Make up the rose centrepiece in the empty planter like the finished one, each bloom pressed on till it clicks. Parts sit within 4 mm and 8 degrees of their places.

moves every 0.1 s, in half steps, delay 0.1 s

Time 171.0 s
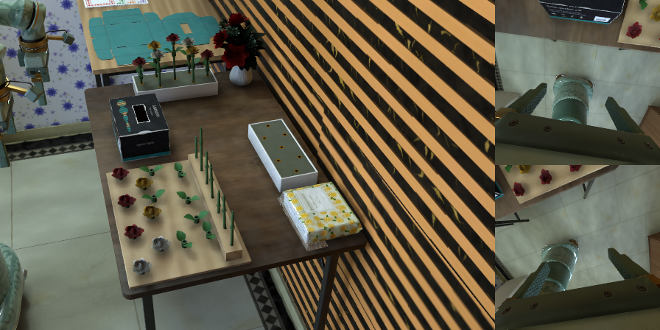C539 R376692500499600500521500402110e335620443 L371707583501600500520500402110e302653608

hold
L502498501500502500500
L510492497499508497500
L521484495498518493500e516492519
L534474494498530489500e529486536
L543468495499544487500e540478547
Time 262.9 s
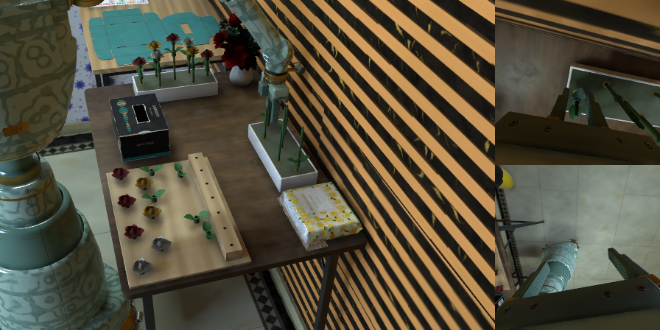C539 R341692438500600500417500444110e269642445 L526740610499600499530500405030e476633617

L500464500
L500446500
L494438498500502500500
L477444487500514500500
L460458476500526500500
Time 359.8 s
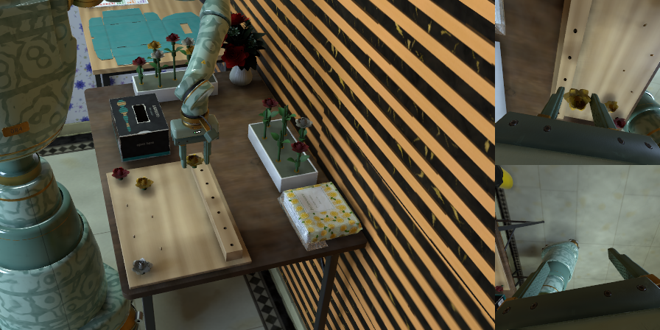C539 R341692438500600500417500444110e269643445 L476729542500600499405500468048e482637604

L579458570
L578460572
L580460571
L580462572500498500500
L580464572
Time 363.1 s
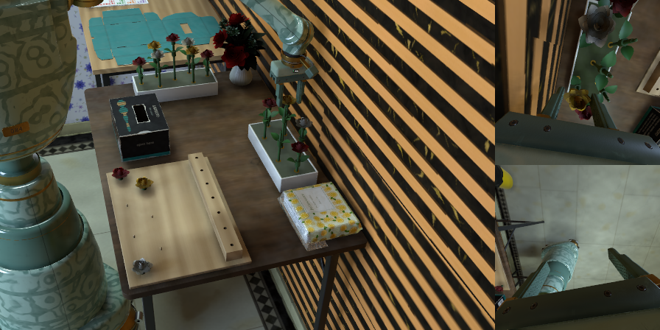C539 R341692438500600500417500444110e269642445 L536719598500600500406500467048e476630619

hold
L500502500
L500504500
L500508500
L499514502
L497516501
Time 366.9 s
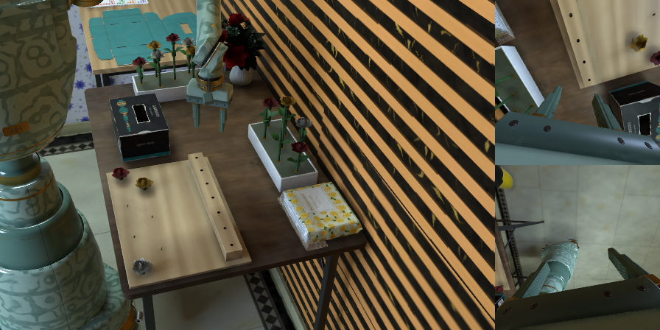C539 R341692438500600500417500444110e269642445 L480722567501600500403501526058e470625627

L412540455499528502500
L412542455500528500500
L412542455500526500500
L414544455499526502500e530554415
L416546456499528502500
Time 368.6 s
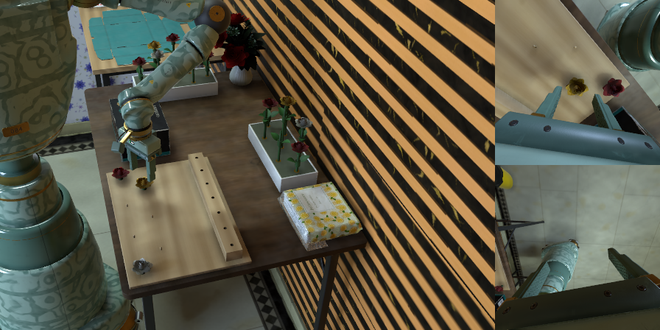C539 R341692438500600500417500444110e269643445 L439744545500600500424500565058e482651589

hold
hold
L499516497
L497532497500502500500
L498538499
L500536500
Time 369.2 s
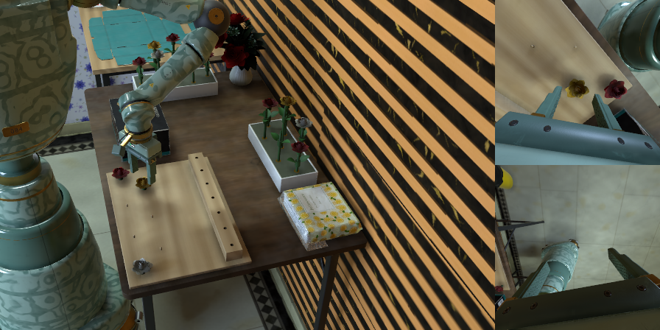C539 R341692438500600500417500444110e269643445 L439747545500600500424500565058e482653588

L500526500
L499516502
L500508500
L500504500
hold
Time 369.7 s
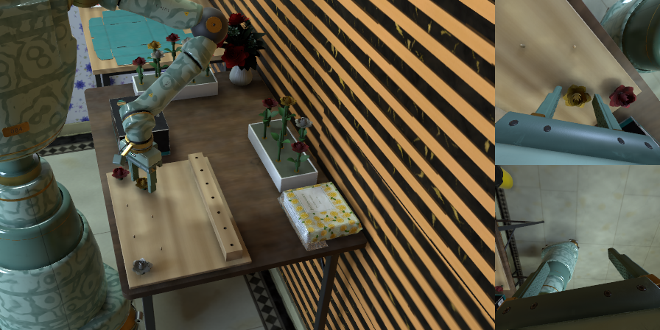C539 R341692438500600500417500444110e269643445 L439754545500600500425500566058e481657586

hold
L500500500500500500460
L500500500500500500460
L500500500500500500460
L500500500500500500490
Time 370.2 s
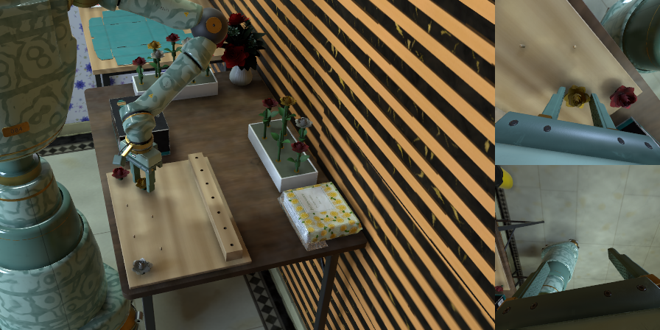C539 R341692438500600500417500444110e269643445 L439754545500600500425500566046e480657586

L500500500500500500490
L500500500500500500490
L500500500498500499490
L500500500498500499490
L500500500500500500490
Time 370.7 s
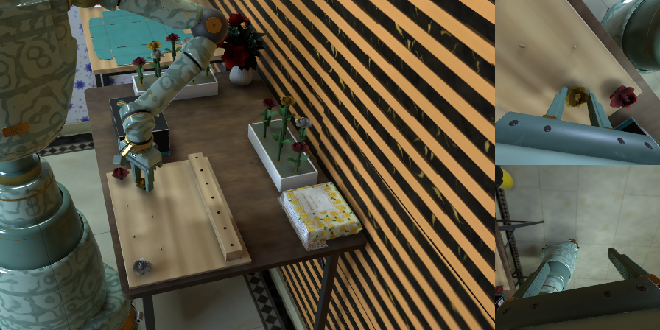C539 R341692438500600500417500444110e269643445 L439754545500600500425500566039e480657586

L500500500500500500490
L500500500500500500490
L500500500500500500490
L500500500500500500490
L500500500500500500490
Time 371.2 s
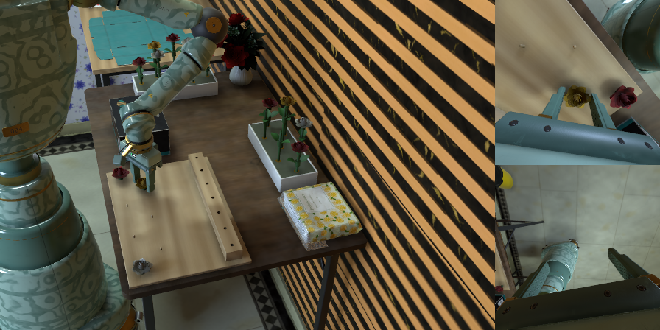C539 R341692438500600500417500444110e269643445 L439754545500600500425500566047e480657586

L500496500500500500490
L500480500500500500490
L504462501
L527448508
L553442513
L573440516
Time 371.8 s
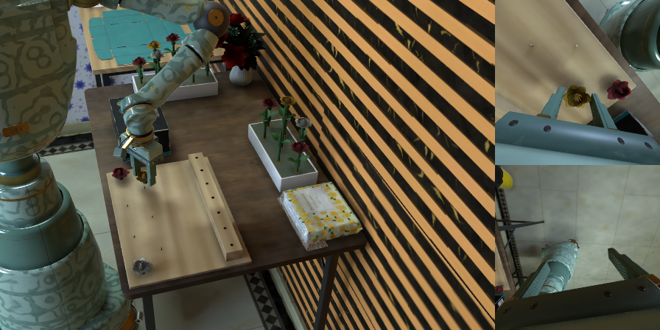C539 R341692437500600500417500444110e269643445 L440749545500600500425500566048e482652590

L580442519500498500500
L584446521
L586448521
L586448521500500500500
L588450522
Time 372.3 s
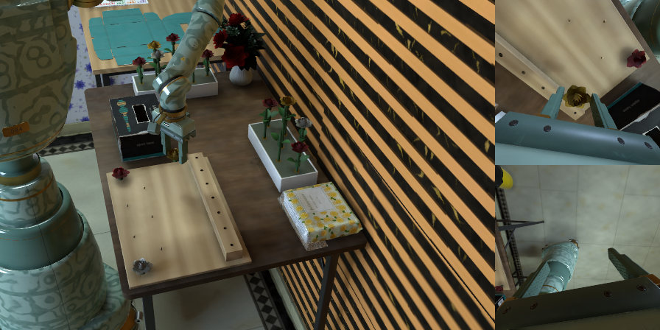C539 R341692438500600500417500444110e269643445 L462732551500600500424500565049e480636608

L590452523
L589454520500498500500
L590454521
L592456523
L592458523
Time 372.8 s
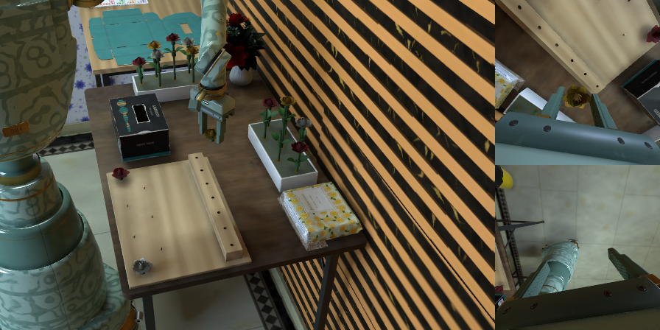C539 R341692438500600500417500444110e269643445 L486719557499600500424500565049e475629620

L592460522
L594464522
L594466522
L596472523
L592478522
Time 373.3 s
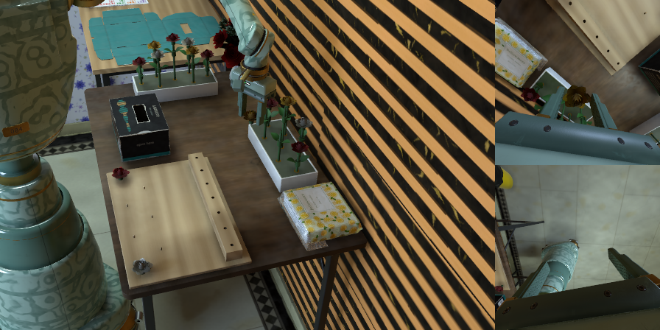C539 R341692438500600500417500444110e269643445 L512708563499600500424499565049e475628620

L576488520
L556496515499498497500
L531500507
L509500503501500498500
hold
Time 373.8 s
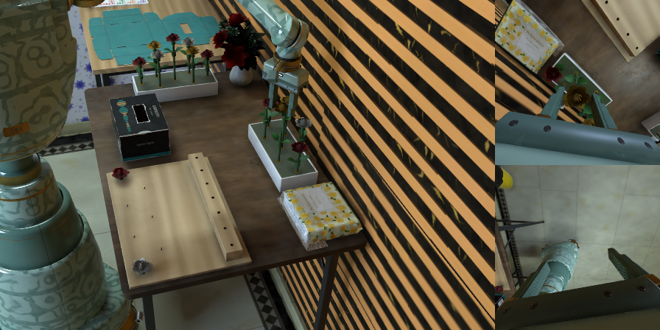C539 R341692438500600500417500444110e269643445 L529706568499600499423500564049e478629615

hold
hold
hold
L500524500
L500548500500498500500
L500556500
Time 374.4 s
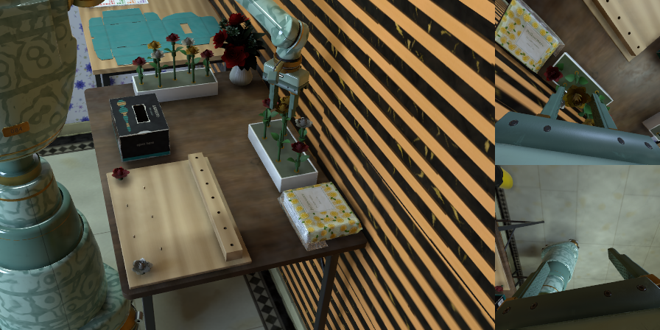C539 R341692438500600500417500444110e269643445 L529707568500600500423500564049e478630614

L500548500
L500534500
L499518502
L499508502
hold
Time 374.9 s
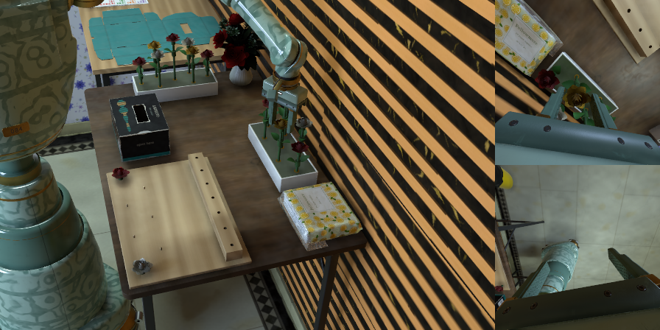C539 R341692438500600500417500444110e269643445 L529719568500600500423500564049e480633610

hold
hold
hold
hold
L498498499
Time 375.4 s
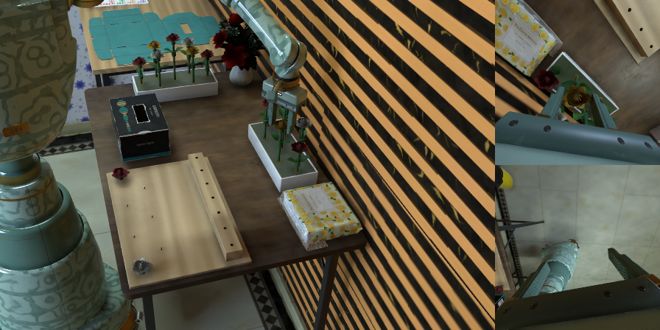C539 R341692438500600500417500444110e269643445 L529719568500600500423500564049e480633610

hold
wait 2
L500500500
L500502500
L500510500
L498514499
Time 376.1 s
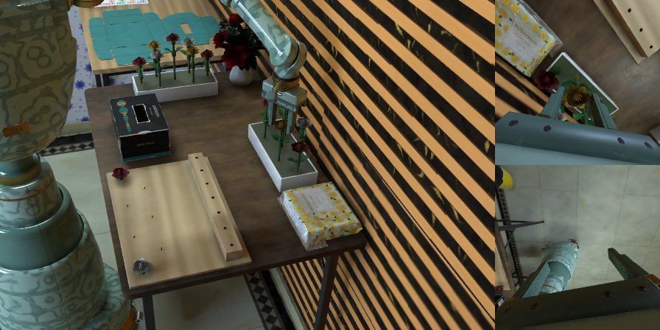C539 R341692438500600500417500444110e269643445 L529719567500600500423500564049e480633610

L498514499
L499518502
L501518503500500500500
L501518503
hold
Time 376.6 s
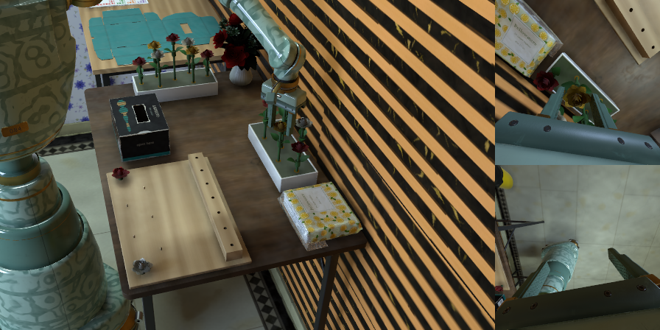C539 R341692438500600500417500444110e269643445 L529720567500600500423501563049e480633610

hold
L499520504
L499522504
L499522502
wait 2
L499514502
L499508504
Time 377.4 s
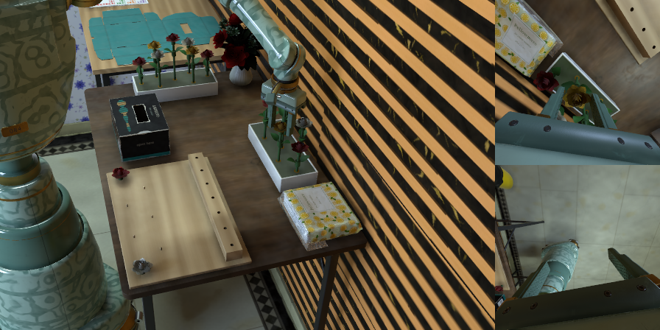C539 R341692438500600500417500444110e269643445 L529720567501600500423501563049e480633610

L499506502
L499506502500500500510
L500506500500500500509
hold
hold
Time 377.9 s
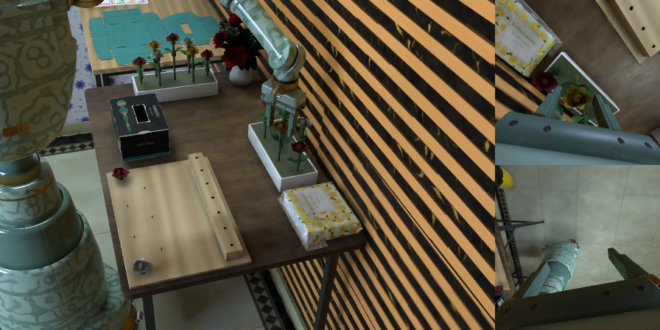C539 R341692438500600500417500444110e269643445 L529721568500600500423500564059e480633610

hold
hold
hold
L500488500
L500474500
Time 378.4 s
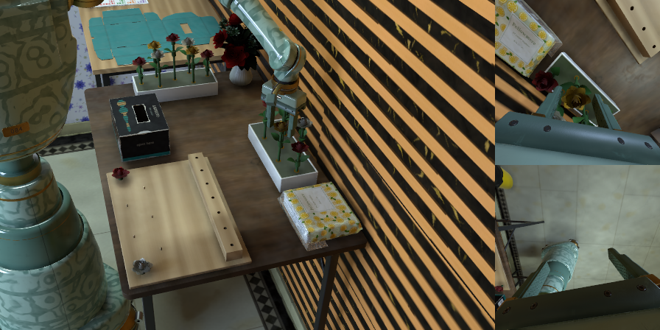C539 R341692438500600500417500444110e269643445 L529721567500600500423500564058e480633610

L498462499
L495456496
L476468474500508500500
L454484447499518502500
L439502430501522503500
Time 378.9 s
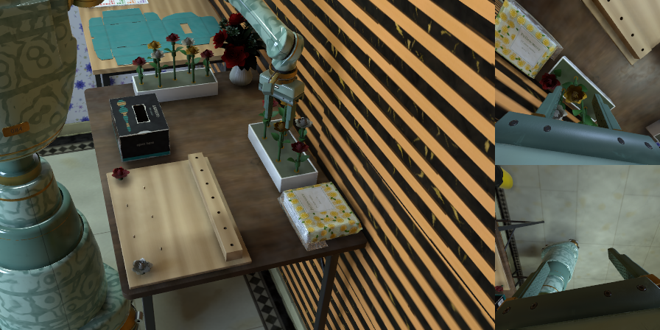C539 R341692438500600500417500444110e269643445 L526712564500600500425500567058e479631613

L433514422500524500500
L431520421500524500500
L431522421500524500500
L431524421499524502500e516514452
L431526421499526502500
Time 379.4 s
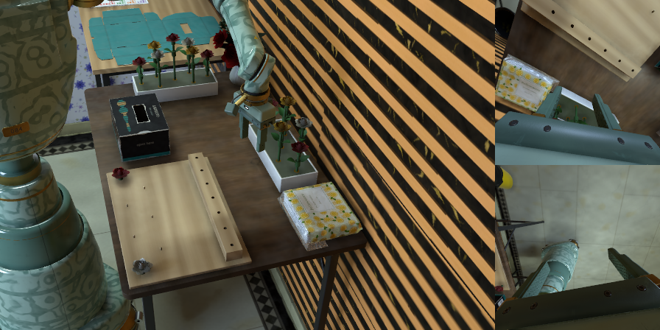C539 R341692438500600500417500444110e269643445 L508717543500600500442500581058e482634606

L431526421500526500500
L431528423500524500500
L432528424500524500500
L431530423500524500500
L431530421497524501500
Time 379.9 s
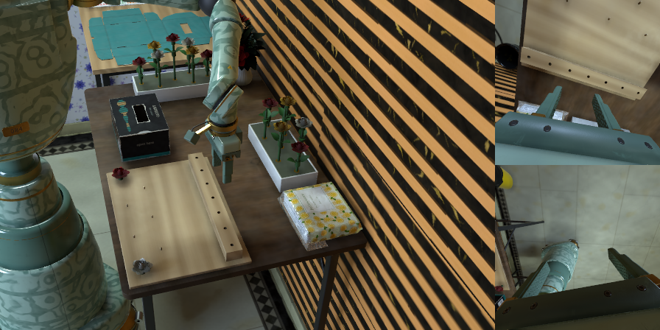C539 R341692438500600500417500444110e270643445 L490724521500600501462499593058e485640590

L433530422497524501500e497524422
L432530424500524500500
L434530424500526500500
L434530424500526500500
L432530424498524499500
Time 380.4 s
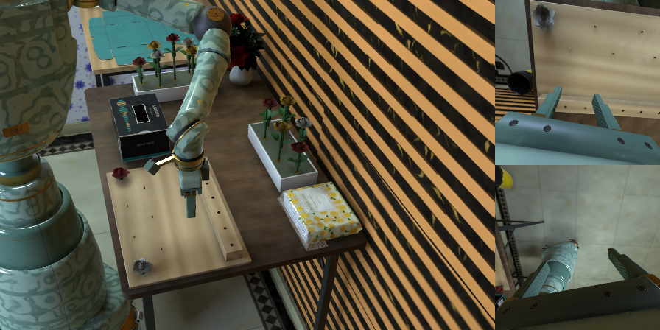C539 R341692437500600500417500444110e270643445 L472733500500600501485499599058e483648568

L432532424498524499500
L432532424498524499500
L434532424498524499500
L437532428500524500500
L448526440500520500500
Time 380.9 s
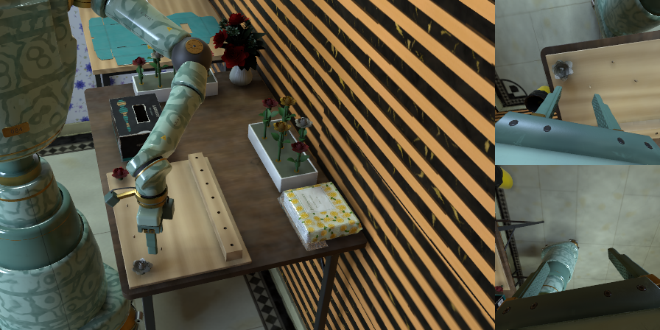C539 R341692437500600500417500444110e270643445 L454741479500600501508499600058e473657545

L461518456497514501500
L481510478
L494502493498502499500
hold
hold
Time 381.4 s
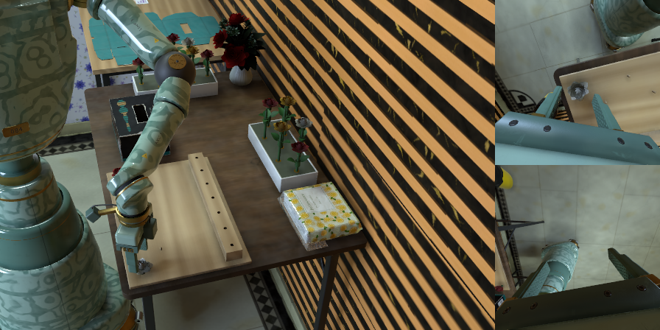C539 R341692438500600500417500444110e270643445 L447745471500600500516500599058e464661535

L503514503
L503528503
L501536503
L501534503
L501526503
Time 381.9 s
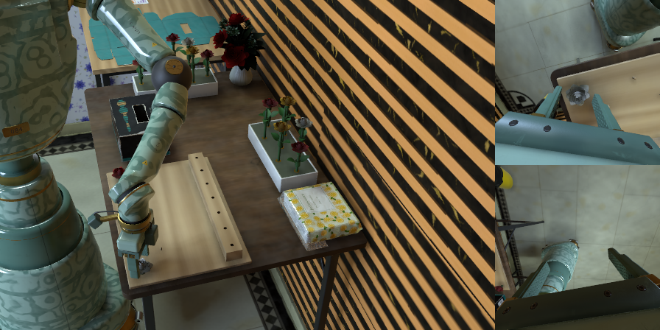C539 R341692438500600500417500444110e269643445 L447750471500600500516500599058e462664535

L500516500
L500506500
L500502500
hold
hold
L499500502500500500460
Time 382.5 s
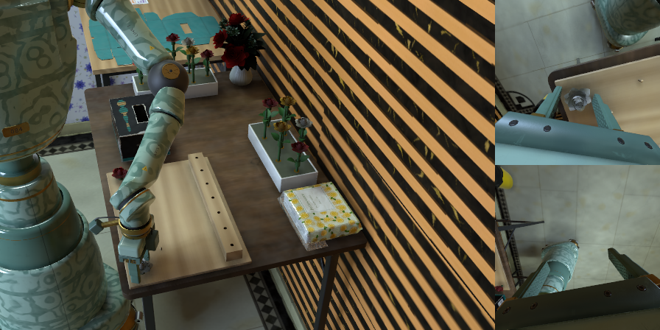C539 R341692437500600500417500444110e269643445 L447754471500600500516500599058e460666535

L499500502500500500460
L500500500500500500460
L500500500500500500490
L500500500500500500490
L500500500500500500490
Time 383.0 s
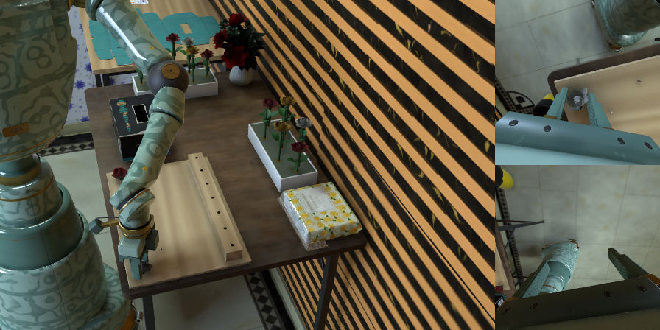C539 R341692438500600500417500444110e270643445 L447754472500600500516500599036e460666535

L500500500500500500490
L500500500500500500490
L500500500500500500490
L499500502500500500490
L499500502500500500490
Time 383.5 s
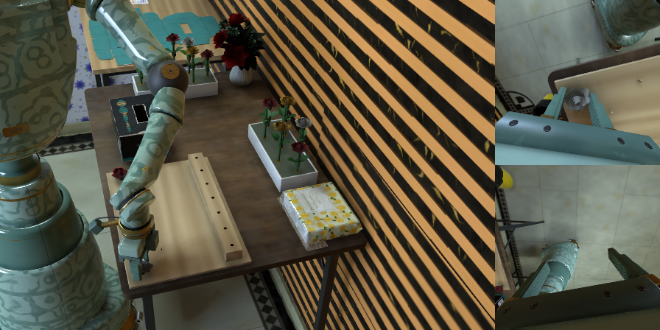C539 R341692438500600500417500444110e269643445 L447754471500600500516500599043e460666534

L500500500500500500490
L500500500500500500490
hold
hold
hold
L499480502e513484500
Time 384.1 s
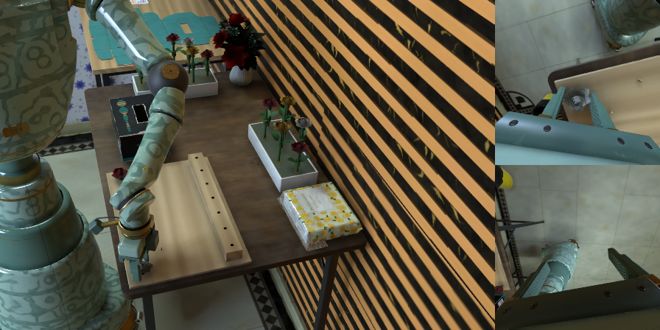C539 R341692438500600500417500444110e270643445 L447754471500600500516500599046e460666535

L504460508e525472507
L519450530e546466532
L535452560
L545454581
L550454589
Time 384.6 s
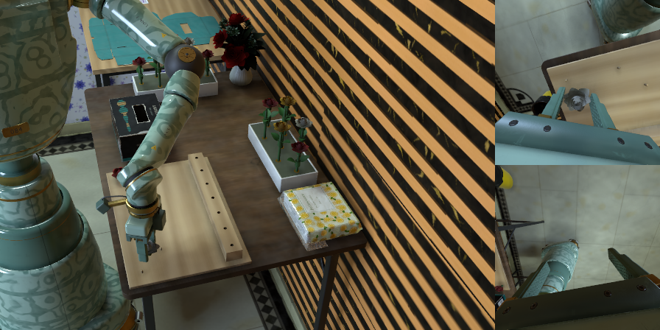C539 R341692437500600500417500444110e269643445 L452744480501600500516500599046e469660541

L551458592
L551460592
L551462592
L553462592
L553464592
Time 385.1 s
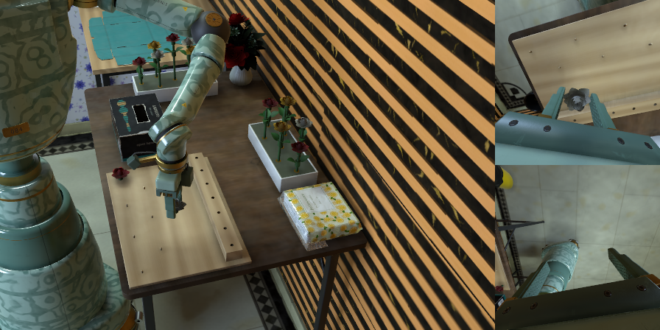C539 R341692437500600500417500444110e269643445 L466733504500600500516500599046e482650566

L553464592500498500500
L553466592
L553466592
L553468592
L553468592
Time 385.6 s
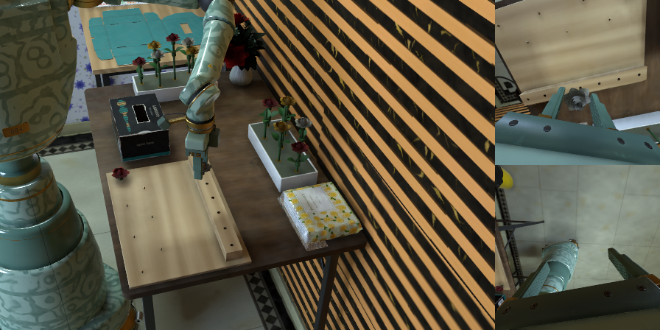C539 R341692438500600500417500444110e269643445 L479725527500600499516500599046e484640593

L552470594
L554472595
L555472593
L553474592500498500500
L552476594
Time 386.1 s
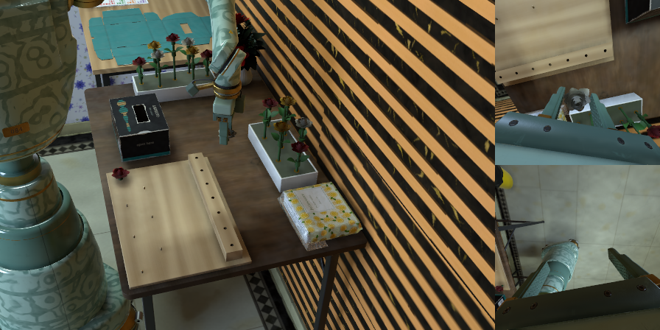C539 R341692438500600500417500444110e269643445 L495716554500600500516500599046e477630616

L554476595
L555478593e469482544
L555482593e468488539
L554486595e474490531
L553490592e478492524
